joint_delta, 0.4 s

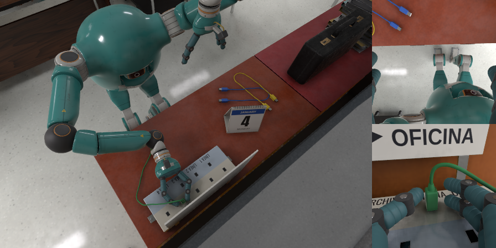R joints 126 54 -103 104 5 -80 -158, 738 -124 68, 99 -11 -10, -11 -99 4, 24, tips 0 -21 146, 12 20 147, -12 20 147. L joints 169 72 -84 94 -47 115 -23, 405 171 305, 0 0 -100, 0 -100 0, 126, tips 0 75 145, 12 -74 147, -12 -74 147. Torso joints 273. Base. Camera 839 -189 844, -38 27 -89, 54 84 2

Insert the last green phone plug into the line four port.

R526534521593551452486498t500500500i500499500m500499500 L500500500501500500500500 B500500500
